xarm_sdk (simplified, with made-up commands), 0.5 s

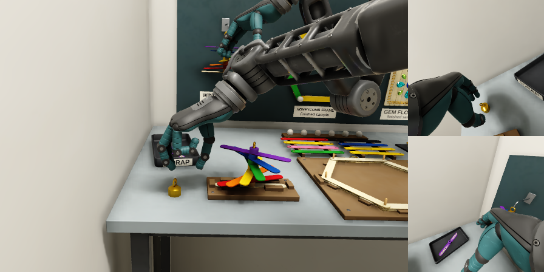R 466 -158 268, 29 26 -92, 67 -74 0, 96, tips 15 -12 123, 21 106 124, 4 106 125, -13 107 122. L 586 91 69, 10 -1 -100, -98 -17 -9, 39, tips 15 -19 125, 23 -74 126, 6 -74 126, -10 -40 66. Camera 571 639 300, -3 -95 -31, -100 2 3
right.set_servo_cartesian([465.6, -157.6, 267.8, 180.0, -22.9, 42.3])
right.set_gripper_position(850)
right.move_thumb(14.9, -12.0, 123.1)
right.move_index(21.1, 105.6, 124.2)
right.move_middle(3.9, 106.3, 125.3)
right.move_ring(-12.6, 106.7, 121.6)
left.set_servo_cartesian([586.2, 91.3, 69.2, -174.6, -1.3, -80.4])
left.set_gripper_position(349)
left.move_thumb(15.0, -19.5, 124.6)
left.move_index(23.3, -73.7, 125.9)
left.move_middle(6.2, -74.0, 125.8)
left.move_ring(-10.0, -40.1, 66.3)

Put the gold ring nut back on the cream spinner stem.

right.set_servo_cartesian([465.5, -157.6, 267.8, 180.0, -23.0, 42.3])
left.set_servo_cartesian([607.6, 93.3, 58.7, -180.1, -0.1, -64.9])
left.set_gripper_position(347)
left.move_thumb(15.2, -19.5, 123.8)
left.move_index(23.3, -73.6, 125.9)
left.move_middle(6.1, -74.0, 125.8)
left.move_ring(-10.0, -40.1, 66.4)
